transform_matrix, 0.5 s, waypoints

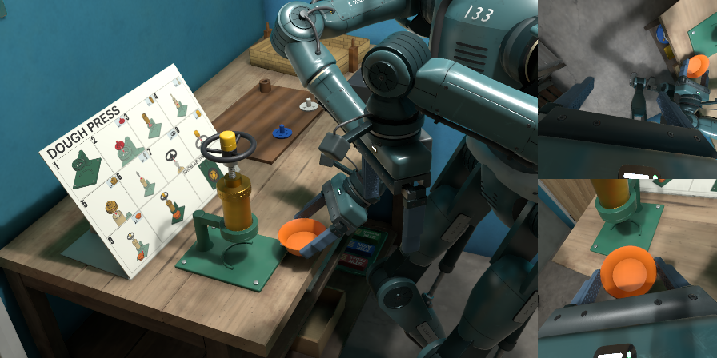R 415 34 50, 75 -15 -64, -20 -98 0, 90. L 376 300 275, 0 0 -100, 0 -100 0, 110. Base. Camera 660 873 767, -18 -81 -56, -96 27 -8
right matrix: 0.629 -0.195 0.752 0.415 -0.125 -0.981 -0.150 0.034 0.767 0.001 -0.641 0.050; gripper: 0.090
left matrix: 1.000 0.000 0.000 0.376 0.000 -1.000 0.000 0.300 0.000 0.000 -1.000 0.275; gripper: 0.110
base: 0.000 0.000 0.000

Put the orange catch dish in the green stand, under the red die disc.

right matrix: 0.628 -0.196 0.753 0.442 -0.125 -0.981 -0.151 0.029 0.768 0.001 -0.641 0.048; gripper: 0.085
left matrix: 1.000 0.000 0.000 0.376 0.000 -1.000 0.000 0.300 0.000 0.000 -1.000 0.276
